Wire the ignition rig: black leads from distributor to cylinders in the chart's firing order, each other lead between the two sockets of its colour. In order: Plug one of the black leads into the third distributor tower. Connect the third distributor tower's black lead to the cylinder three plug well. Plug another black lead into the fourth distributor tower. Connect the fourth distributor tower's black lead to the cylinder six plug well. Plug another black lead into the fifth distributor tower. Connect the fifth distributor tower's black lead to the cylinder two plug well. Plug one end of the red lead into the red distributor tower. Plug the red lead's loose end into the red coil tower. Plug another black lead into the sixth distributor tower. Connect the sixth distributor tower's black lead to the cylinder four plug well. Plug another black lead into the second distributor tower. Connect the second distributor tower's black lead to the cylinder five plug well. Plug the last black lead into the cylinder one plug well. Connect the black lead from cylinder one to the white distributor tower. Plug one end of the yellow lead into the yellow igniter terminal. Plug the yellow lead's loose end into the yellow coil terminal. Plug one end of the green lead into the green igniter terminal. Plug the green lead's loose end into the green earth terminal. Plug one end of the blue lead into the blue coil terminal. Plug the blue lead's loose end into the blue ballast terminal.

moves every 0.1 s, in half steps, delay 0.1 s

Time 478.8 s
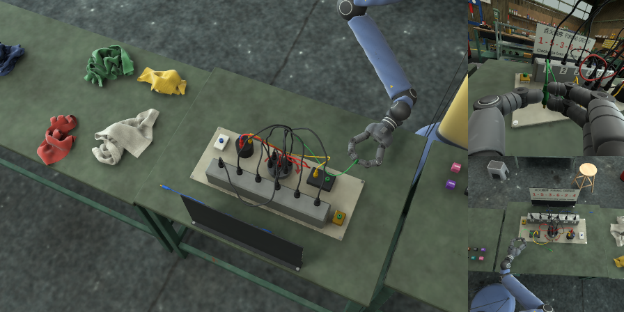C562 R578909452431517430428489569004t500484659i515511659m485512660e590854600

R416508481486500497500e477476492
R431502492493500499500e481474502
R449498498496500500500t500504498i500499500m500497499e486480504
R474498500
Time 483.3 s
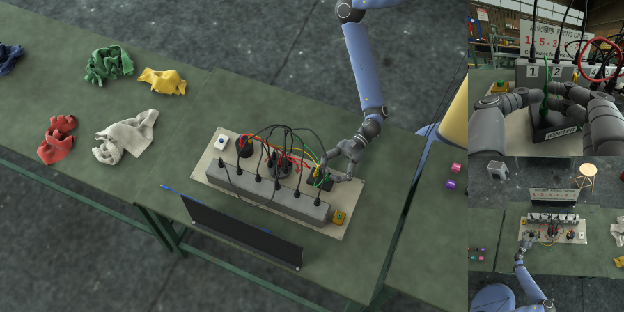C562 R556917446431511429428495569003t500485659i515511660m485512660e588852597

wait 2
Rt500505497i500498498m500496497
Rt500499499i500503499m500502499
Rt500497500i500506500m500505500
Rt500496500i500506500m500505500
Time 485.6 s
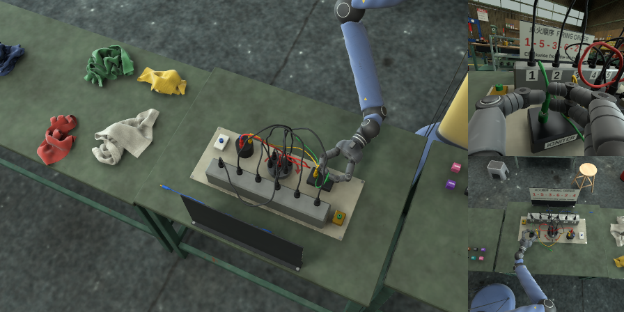C562 R555915444431511429428495569002t500489656i515511658m485515659e587851596

Rt500513492i500490495m500485493
Rt500510495i500493497m500488495
R504500498
R508508499i500492496
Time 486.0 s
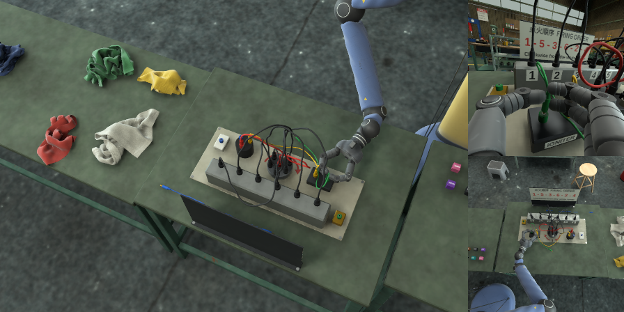C562 R555915444431511429428495569002t500488657i515511659m485515660e587851596

R510518498t500512493i500490495m500485493
R508526499t500514491i500489494m500484492
R506528499t500516490i500487493m500482491
R506530499
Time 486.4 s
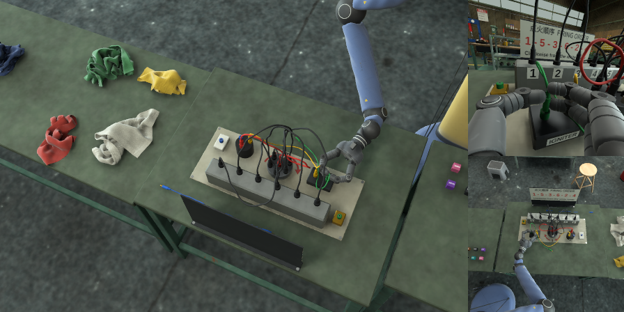C562 R555917444431510429428495569002t500489656i515511658m485515660e588853596

R504534500
R504534500
R504528500
R504516498e500502496
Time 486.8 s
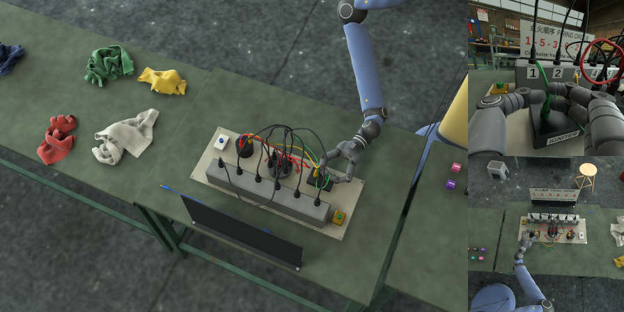C562 R556917444431511429428494569002t500489656i515511658m485515660e588853596

R504506498
hold
hold
hold
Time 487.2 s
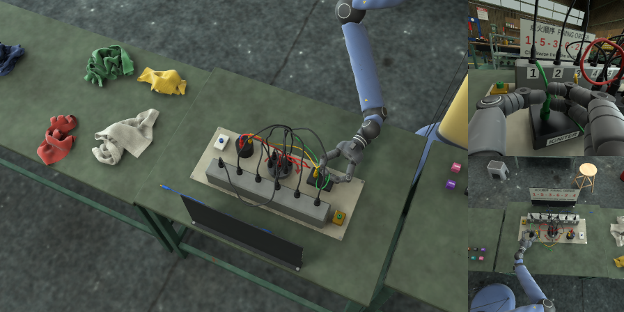C562 R555917444431511429428494569001t500489656i515511658m485515660e588852596

R506504499
R504500500
R504498500
R504494500
hold
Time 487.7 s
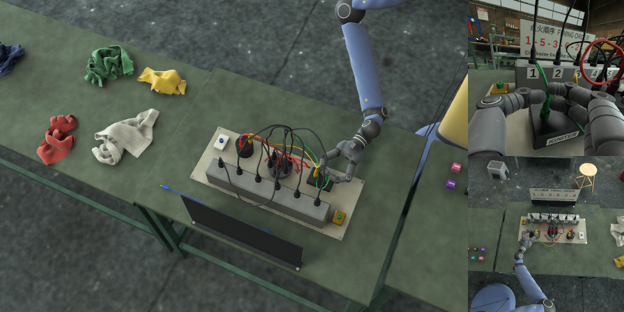C562 R555916444431511429428494569001t500489656i515510658m485515660e588852596

hold
R504500498
R504506498
R504504498t500510494i500492496m500486493
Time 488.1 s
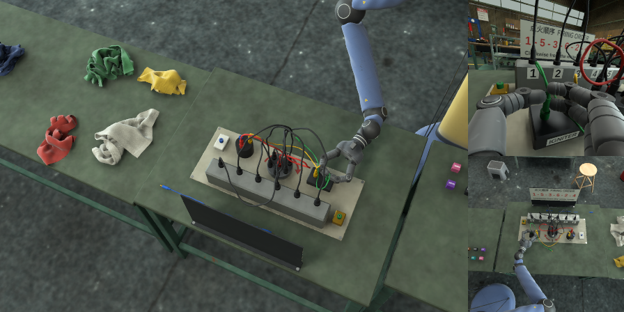C562 R555917444431511429428495569001t500489656i515510658m485515660e588852596

R504500498t500500499i500501499m500495497
Rt500493502i500506502m500501500
R504500500t500492502i500507502m500502500
R511496506t500492503i500507502m500502500
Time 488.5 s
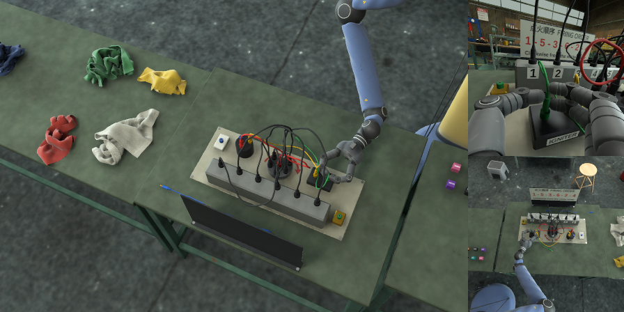C562 R556917444431511429428495569010t500484658i515515660m485517661e588852596

R516490513t500496501
R524486520t500499500m500501499
R526486526i500500499m500500499e497494514
R516492517t500501500i500499500e497494508
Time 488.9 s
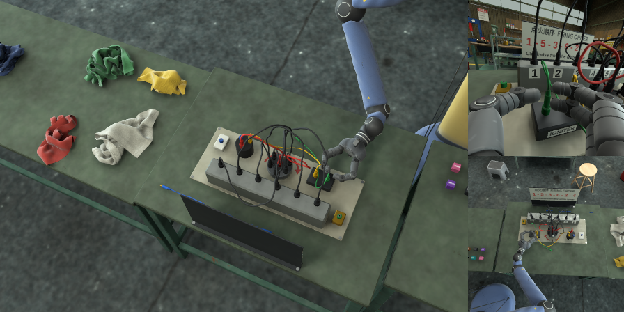C562 R560915448431511429428495569016t500480659i515519661m485518660e588851599

R506496504
Ri500499500
hold
R504496505
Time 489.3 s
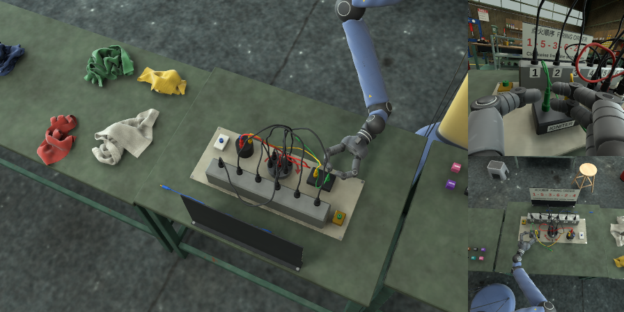C562 R560915448431511429428495569015t500481659i515518660m485518660e588851599

R517492519
R530490535
R545488555503500503500e501488532
R552488571510500502500e496476543
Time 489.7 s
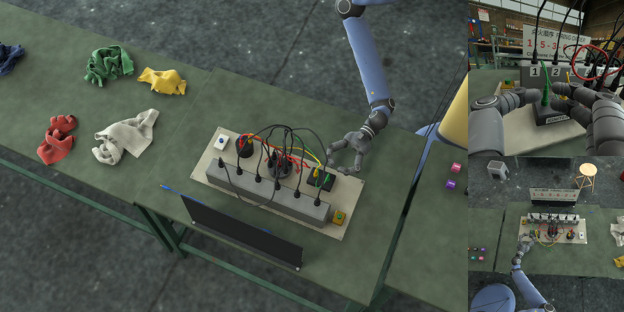C562 R566914456431512429428493569015t500481659i515518660m485518660e588850604

R539488586530498505500e480444561
R520490594548494506500e465410571
R500490587557490506500e457386568
R487492577561488505500e455374558
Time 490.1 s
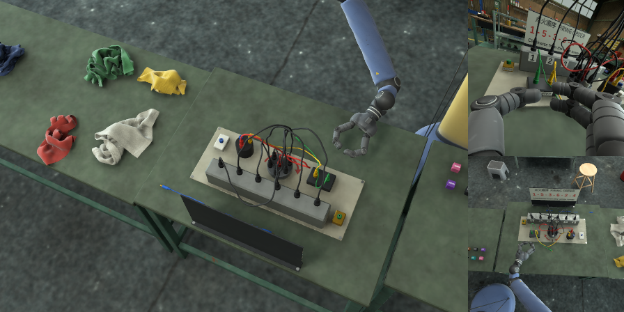C562 R571912475433531433426470560015t500481659i515518660m485518660e582833618

R482494564560484503500
R480496556556482500500
R479496548549484499500
R480498539542484497500
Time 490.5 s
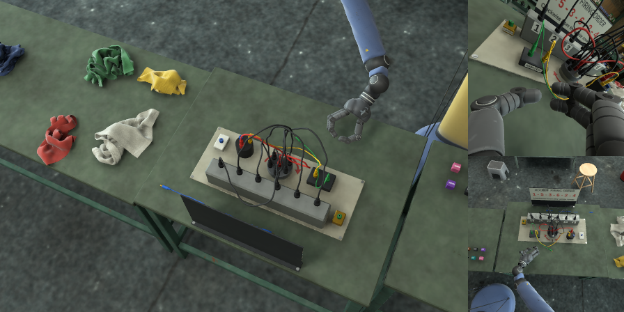C562 R566913487439556443421449535015t500481659i515518660m485518660e575809627

R480500535540484496500
R480500530537484495500
R479500526536484493500
R479502522535484491500
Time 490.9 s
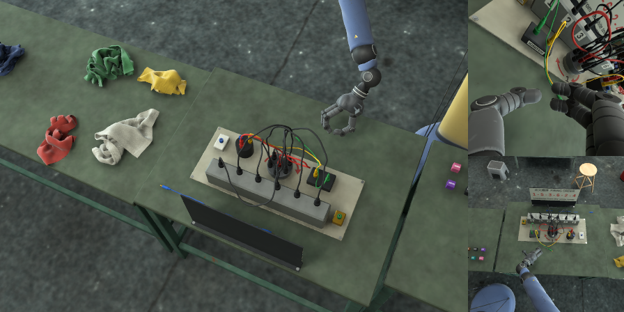C562 R562914494447571453417445511015t500481659i515518660m485518660e573795630

R476504521535482491500
R471508519537480491500
R468510516540480487500
R463512511542478487500
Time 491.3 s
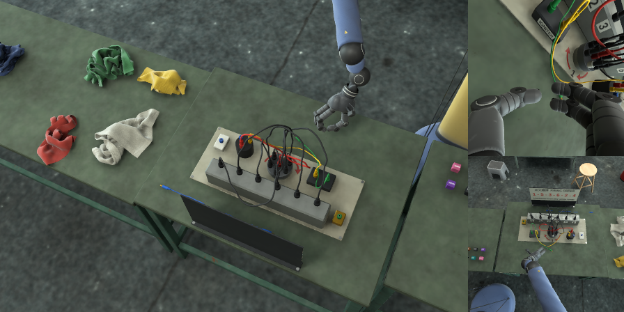C562 R556917498458584467414451484015t500481659i515518660m485518660e571793626

R454516509547474482500
R450522504550472479500e476540412
R445522497549472477500
R444526491544474477500
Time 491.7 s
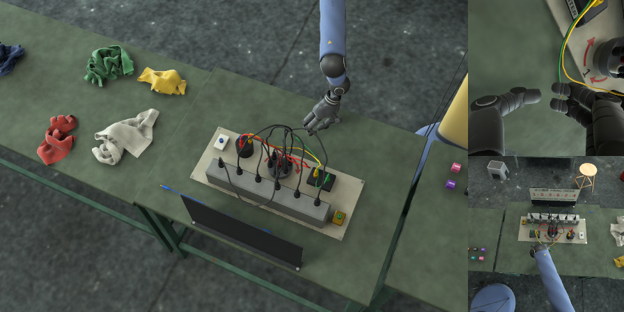C562 R545923500476597490416474452015t500481659i515518660m485518660e566801610

R445530484536478478500
R453530476526484485500
R464526472515492494500
R479518476506498499500
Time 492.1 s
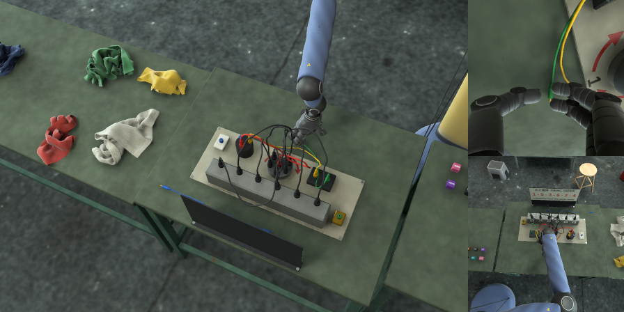C562 R535930496488599507421495439015t500481659i515518660m485518660e564809591

hold
hold
R503496501
hold
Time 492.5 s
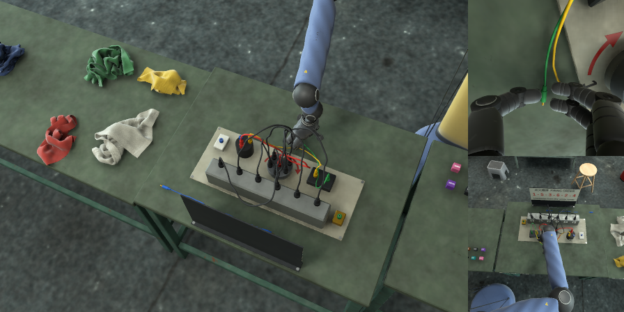C562 R534931494488599508421495439015t500481659i515518660m485518660e564811588

R502500499
R503502501
R502502504500502500500
R502502504500504500500
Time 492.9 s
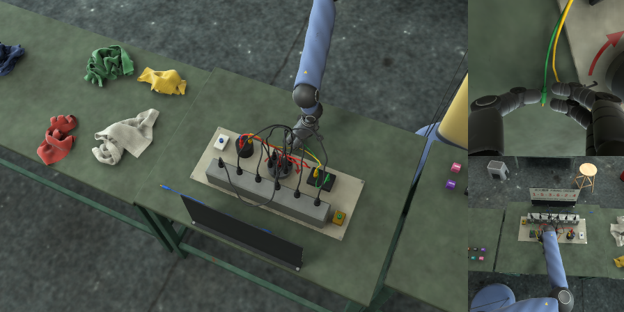C562 R534932495488599508421495439015t500481659i515518660m485518660e565811588

R501502502501504502500
R501504502499504503500
R502504504
R501504506
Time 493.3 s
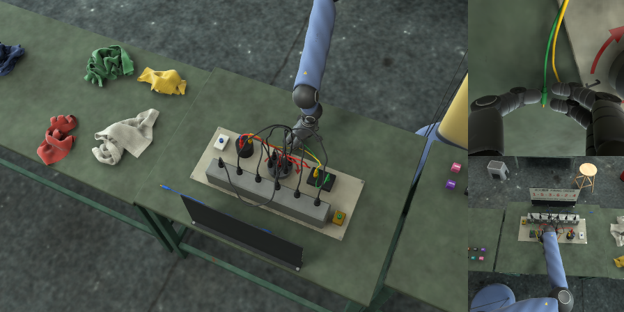C562 R533934495487599508419494442015t500481659i515518660m485518660e565812589

R498504505500500500500
R498504505
R498504505
R499504507
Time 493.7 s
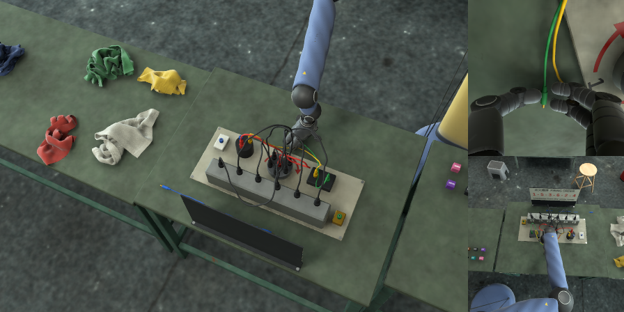C562 R532935496487599508419494442015t500481659i515518660m485518660e565812589

R499504507
R499504507
R499504507
R504496498
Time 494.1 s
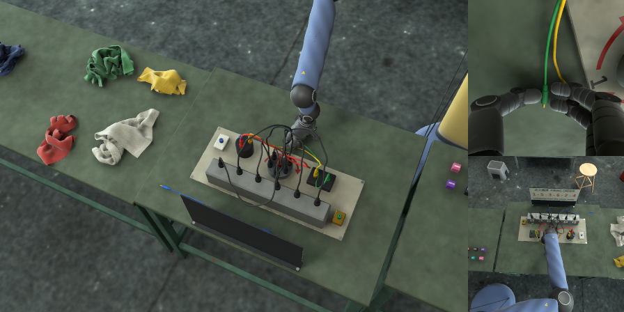C562 R531936497487599508419494442014t500481658i515517659m485518660e565812590

hold
hold
hold
hold
hold
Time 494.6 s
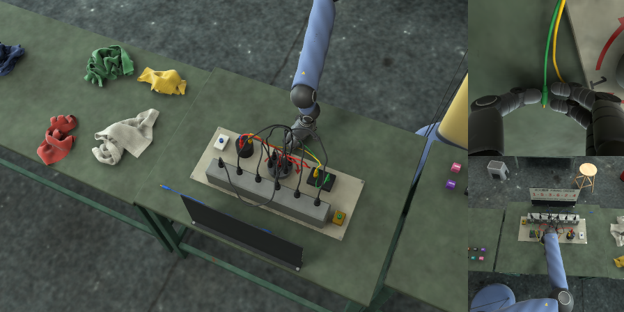C562 R532936497487599508419494442014t500481659i515517660m485518660e565812589

R503498501i500501501
R503500501
hold
Ri500501502
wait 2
Rt500505500i500496501m500496501
R504498500
Ri500495500m500495500
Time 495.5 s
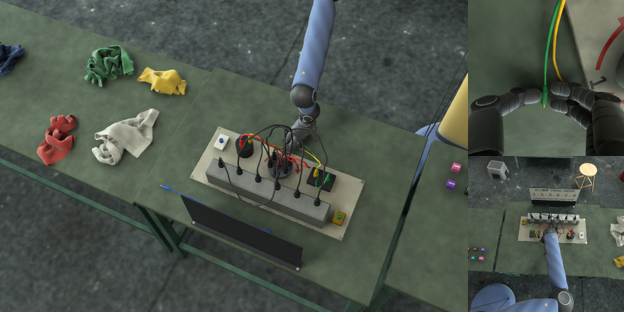C562 R532936497487599508419494442011t500483659i515516660m485517660e565812589

Rt500498500i500495500m500495500
R503498501i500495500m500494499
Rt500501499i500499500m500499499
Rt500504498m500500499
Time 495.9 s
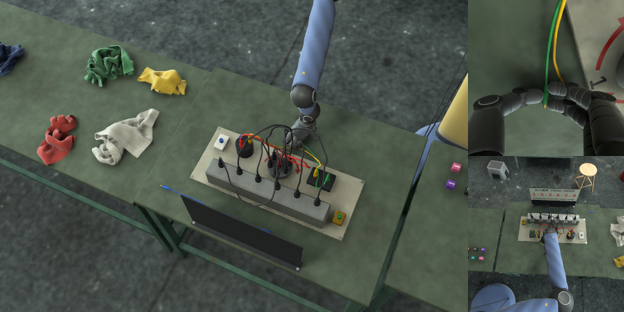C562 R532936497487599508419494442006t500483659i515510660m485511660e565812589

Rt500506498i500501500
Rm500499500
Ri500499500
R505494502500498500500
